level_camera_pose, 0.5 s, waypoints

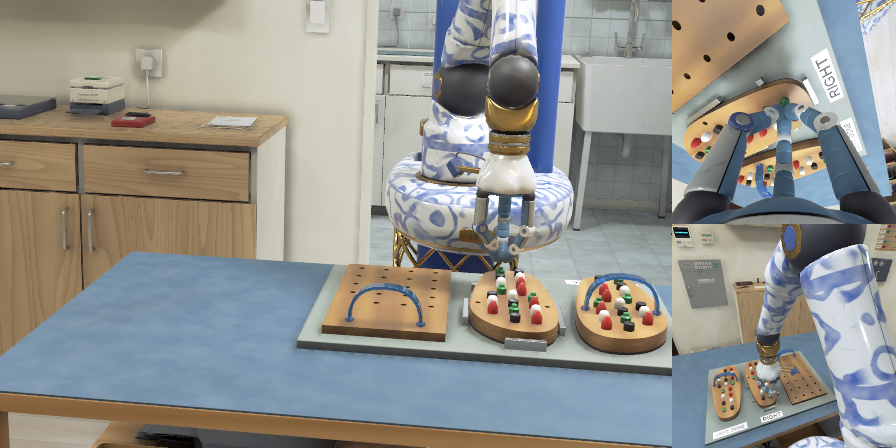R 258 396 1481, 0 100 -1, 94 0 35, 0, tips 0 -7 147, 7 4 147, -7 4 147. Base. Camera 1269, 1 24 97, 100 -3 0
R564599620500600499594500535000t500500500i500500500m500500500 B500500500

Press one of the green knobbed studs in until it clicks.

R564606620t500506497i493495496m507496496
